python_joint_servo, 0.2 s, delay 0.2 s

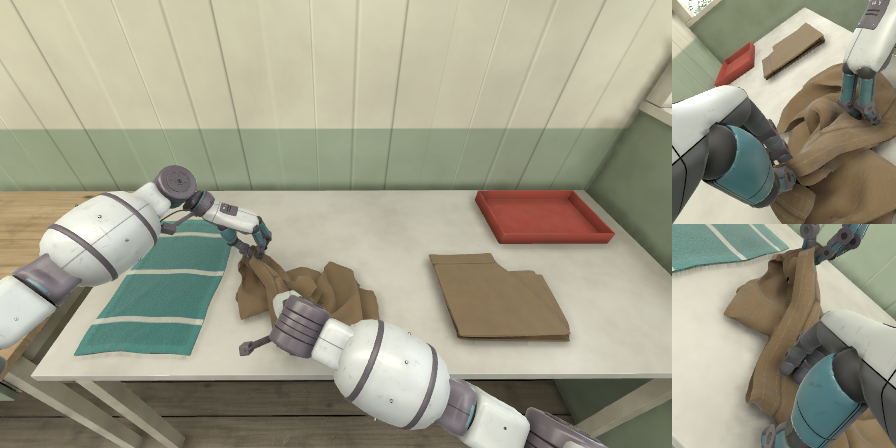R joints 40 19 -62 112 4 -84 52, 532 109 26, 1 0 -100, 97 24 1, 65, tips 22 16 153, 30 101 155, 6 102 154. L joints 59 44 -48 81 99 -72 -66, 712 222 119, 2 -13 -99, -9 99 -13, 0, tips 22 -54 151, 29 -74 155, 6 -70 153. Torso joints 543. Base. Head 0 42. Camera 145 0 729, 74 0 -67, 0 -100 0
right.servo_j([0.692, 0.329, -1.085, 1.961, 0.066, -1.460, 0.912])
right.gripper.move(0.065)
right.move_thumb(0.022, 0.016, 0.153)
right.move_index(0.030, 0.101, 0.155)
right.move_middle(0.006, 0.102, 0.154)
left.servo_j([1.029, 0.765, -0.837, 1.408, 1.725, -1.248, -1.152])
left.gripper.move(0.000)
left.move_thumb(0.022, -0.054, 0.151)
left.move_index(0.029, -0.074, 0.155)
left.move_middle(0.006, -0.070, 0.153)
torso.move(0.543)
base.move(0.000, 0.000, 0.000)
head.move(-0.001, 0.732)

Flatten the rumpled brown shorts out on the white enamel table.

right.servo_j([0.692, 0.329, -1.084, 1.958, 0.072, -1.463, 0.910])
right.gripper.move(0.058)
right.move_thumb(0.022, 0.024, 0.153)
right.move_index(0.030, 0.096, 0.154)
right.move_middle(0.006, 0.099, 0.154)
left.servo_j([1.030, 0.764, -0.837, 1.408, 1.725, -1.249, -1.152])
left.move_thumb(0.025, -0.082, 0.137)
left.move_index(0.029, -0.048, 0.144)
left.move_middle(0.006, -0.063, 0.150)
